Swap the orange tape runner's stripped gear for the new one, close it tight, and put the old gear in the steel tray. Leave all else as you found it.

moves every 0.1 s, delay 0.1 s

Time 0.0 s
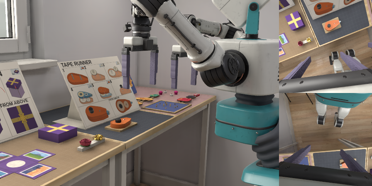C511 R547565609500600500432500427128e605509656 L501556553500600500568500573128e506483478

hold
L495499495498500502500
L487496487494500505500
L481493479491500508500
L477490475489500511500
L475488473488500512500
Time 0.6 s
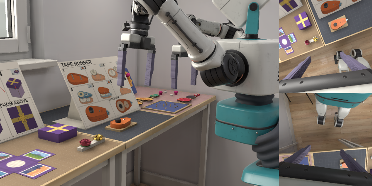C511 R547565609500600500432500427128e605509656 L493553545489599488567516572128e508481479

L474486473488500511500
L475484474488500511500
L478483476489500510500
L482484480491500509500
L486487485492500507500
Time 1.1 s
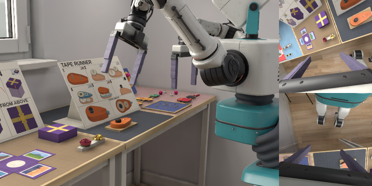C511 R547565609500600500432500427128e605509656 L481545532471591469561542567128e512477479

L492492491495500504500
L497497497498500502500
hold
L500500500
L500500500500500500460
R497499509500499502500 L500500500500500500460
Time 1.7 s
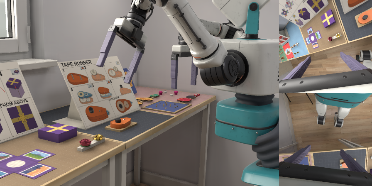C511 R547565609500600500432500427128e605509656 L478543529467588465560548564128e513476479

R493498524500498505500 L500500500500500500460
R490497537500496508500 L500500501500500500460
R487496545500495510500 L500500501500500500460
R486495549501495511500 L500500500500500500460
R486493550501496511500 L500500500500500500472
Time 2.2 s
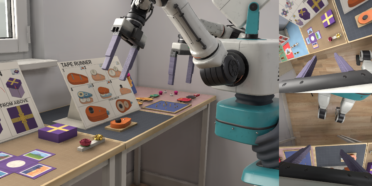C511 R542563626487599499437491423128e616513663 L478543530467588465560548564056e513476479

R486492549501496511500
R486491548501495512500
R486490547501495512500e521505506
R487488547501495511500
R487487546501495511500
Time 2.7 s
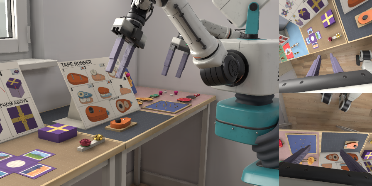C511 R534558653467594498448480417128e628518668 L478543530467588465560548564038e513476479

R488488546501496511500
R489487546501496511500
R489485545501495512500
R490485542501495511500
R491485539501496510500
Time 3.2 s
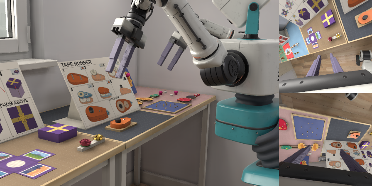C511 R528551677448585494461471413128e631522669 L478543530467588465560548564038e513476479

R492487533501497509500
R494490525501498507500
R496493516500499504500e495505499
Re495504500
hold
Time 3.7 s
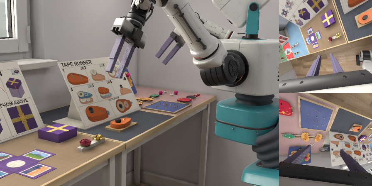C511 R525545691439578491470466411128e629524669 L478543530467588465560548564038e513476479

hold
hold
R500498500 L500498500
R501492500e501493500 L500492500e500492500
R500484500e501484500 L500484500e500483500
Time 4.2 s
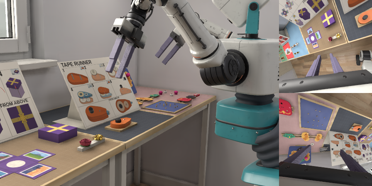C511 R525545691439579492469467411128e629522669 L478542529467588465560548564038e513475479

R500477500e500478500 L501477500e500478500
R500473500e499476499 L500473500e501477500
R500474500e499476500 L500474500e501478500
R500477500e500478500 L500477500e501479500
R500480500e500480500 L500479500e500480500
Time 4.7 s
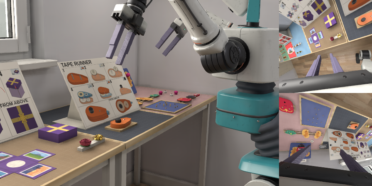C511 R525532691439579492469467411128e628510669 L479529530467588465560548564038e514463479

R500481500e501480500 L500480500e500479500
R500480500e501480500 L500481500e500479500
R500482500e501481500 L500482500e499480500
R500487500e502484501 L500487500e498482500
R500494500 L500494500
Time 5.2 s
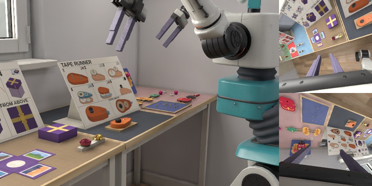C511 R525521691439579492469467411128e629499669 L479518530467588465560548564038e513452479

hold
hold
hold
R500499500
R500501498499501500460 L500501500
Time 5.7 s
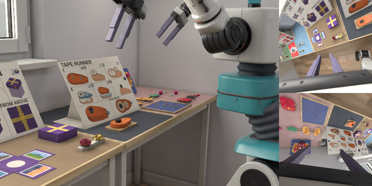C511 R525520691439579492469467411128e629499669 L479518530467588465560548564038e513451479

R501509487494509496460 L504507503502501497500
R503518475488519491460 L508515506504502494500
R504525464484527488460 L511520508506503492500
R505529457481531487460 L513522510508504491500
R505531455481534486460 L515523511509504490500
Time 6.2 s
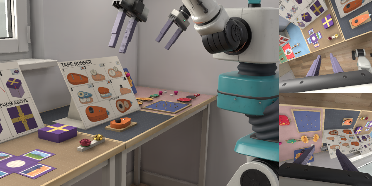C511 R526529679448585494439458433074e630500669 L482524532474593472566538565038e510455476

R505531455482536486474 L514524511508504490500
R505531455484537486500 L514524511508504491500
R506531455485537486500 L514523511509505491500
R506530455487538487500 L514523510509505491500
R506530455489539487500e478498494 L514523510508504491500
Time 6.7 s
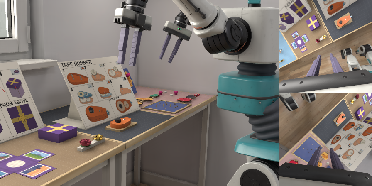C511 R530546654468595496405468501038e622501668 L490537538490599489576515563038e505465471

R506530455491539487500 L513522510507504492500
R506530455493539488500 L511519509507504494500
R505530455494540488500 L509516506504503497500
R505530455496541488500 L507511504501502499500
R506530456497541489500 L503506503
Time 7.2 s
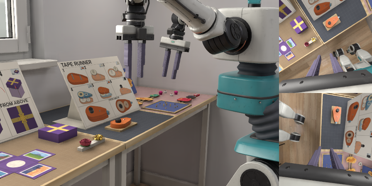C511 R533563630489599499428493569038e606502661 L496548543500600500581500559038e502470469

R505528457499539492500
R504524463499533495500
R502519472499525498500 L500499500
R501511485500514500500
hold
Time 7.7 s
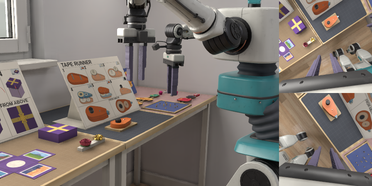C511 R535576611501600500479500598038e595506655 L497549543500600500581500558038e502470469

hold
hold
hold
hold
B500500494
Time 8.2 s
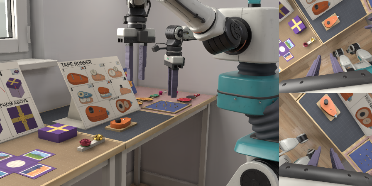C511 R535576610500600500481500598038e595506655 L497548543500600500581500558038e502470469

B500500483
B500500470
B500500459
L500500501 B500500449
B500500440
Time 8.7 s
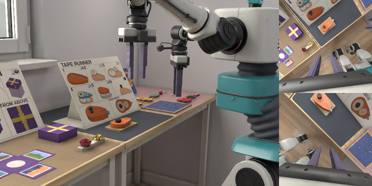C511 R544576619500600500493500600038e609506656 L498549557500600500588500548038e494470483

R501500501 L501500501 B500500433
B500500428
B500500425
B500500423
B500500424
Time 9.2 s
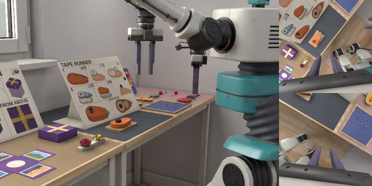C511 R568576634500600500520500598038e641506652 L507549587500600500597500522038e483470517

B500500427
B500500431
B500500438
B500500446
B500500456
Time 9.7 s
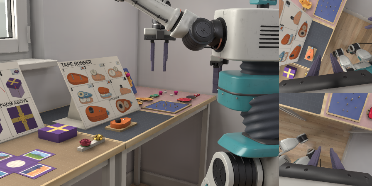C511 R593576641500600500544500590038e668506640 L522548611500600500600500498038e481470550

R499500500 B500500467
L499500500 B500500479
R499500500500500500500 L499500499
L499500499 B505500499
B515500501
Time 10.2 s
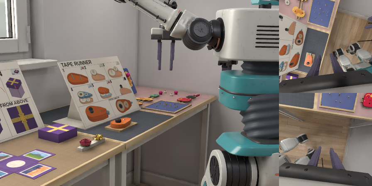C511 R599576643500600500550500587038e674506637 L527548617500600500600500491038e482470559

B527500500
B537500499
B546500499
R499500500 B554500500
B560500500
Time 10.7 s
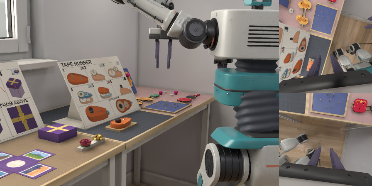C511 R597576664500600500550500587038e672506658 L525548638500600500600500491038e479470580

B564500500
B566500500
B565500500
B563500500
B559500500
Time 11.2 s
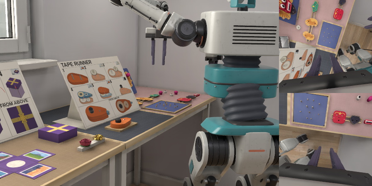C511 R593576699500600500550500587038e668506693 L521549674500600500600500491038e476470615

B552500500
B544500500
B535500500
B525500500
B514500500
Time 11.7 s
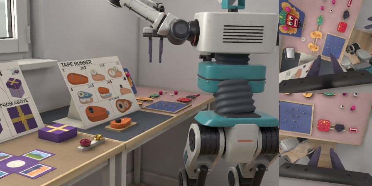C511 R591576722500600500550500587038e666506716 L519549697500600500600500491038e474470637

B504500501
B499500505
B499500511
B500500517
B501500524
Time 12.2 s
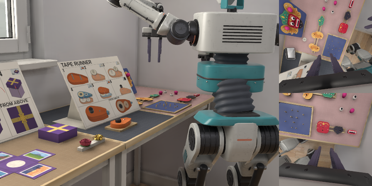C511 R588576722500600500547500588038e663506718 L516549695500600500600500494038e473470634

B501500530
L499500499 B501500536
B500500541
B500500546
B500500551
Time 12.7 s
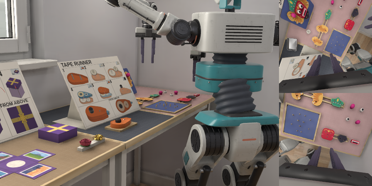C511 R574576719500600500534500594038e648506726 L506549682500600500600500508038e472471616

B500500556
R499500500 B500500561
B500500565
B500500569
B500500573
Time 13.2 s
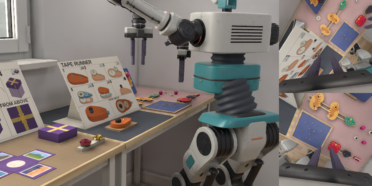C511 R551576710500600500511500599038e622506734 L495549658500600500595500531038e477471585

L500500499 B500500576
B500500578
B500500580
B500500582
B500500584
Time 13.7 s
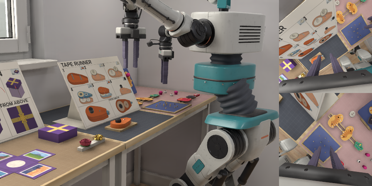C511 R527576691500600500481500598038e587506735 L488549624500600500582500558038e493471550

R500500499 B500500585
B500500585
B500500584
B500500584
B500500584
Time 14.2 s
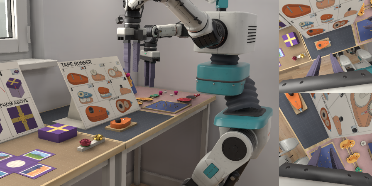C511 R508576663500600500451500587038e551506724 L493549588500600500559500581038e521471519

B500500582
B500500580
L500500500500500500500 B500500578
B500500575
B500500571
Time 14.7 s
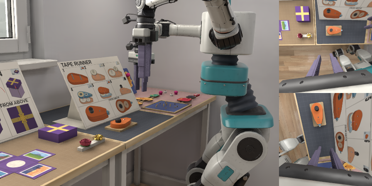C511 R500576633500600500427500569038e523506705 L508549557500600501532499595038e555471499

B500500568
R500500501 B500500564
B500500560
B500500556
B500500551
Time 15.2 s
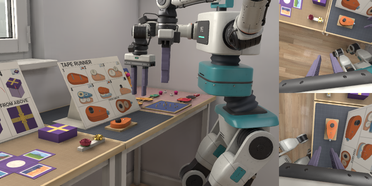C511 R500576609500600500413500549038e505506684 L526549537500600500509500600038e585471492

B500500545
L499500501 B500500540
B500500534
B500500528
B500500522
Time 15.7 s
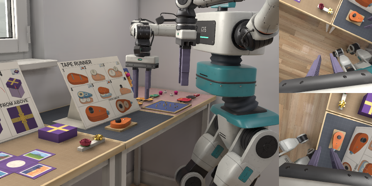C511 R502576594500600500407500536038e497506669 L538549527500600500494500600038e604471491

R500500501 B500500517
B500500510
R499500501
hold
hold
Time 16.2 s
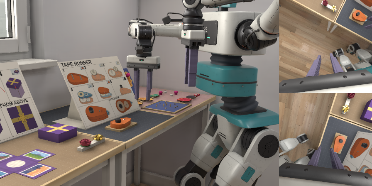C511 R503576592500600500406500533038e495506666 L541549525500600500491500600038e608471491

hold
hold
R494503500500515500500
R487506500500530500500
R483507500500537500500
R483507500500540500500
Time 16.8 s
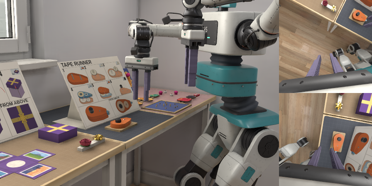C511 R499578592500600500419500559038e495507666 L541549525500600500491500600038e608471491

R483508500500541500500
R482508499500541501500
R482508499500541501500
R483507499500541500500
R483507500500541500500
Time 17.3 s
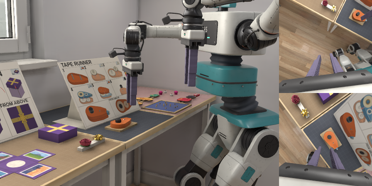C511 R490582591500600500484500599038e495510666 L541549525500600500491500600038e608471491

R482508500500541501500
R482508500500541501500
R483508500500540500500
R486511500500533500500
R490513500500525501500
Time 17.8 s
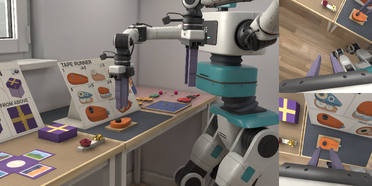C511 R480586591501600501556499583038e496513664 L541549525500600500491500600038e608471491

R495510500500514501500
R498505500
hold
hold
hold
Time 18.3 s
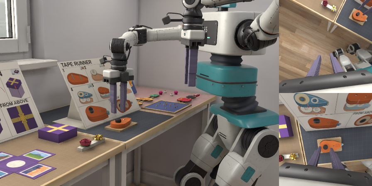C511 R478590591500600501570500572038e496514664 L541549525500600500491500600038e608471491

R500511500
R501523499
R501524499
R500518500
R500511500
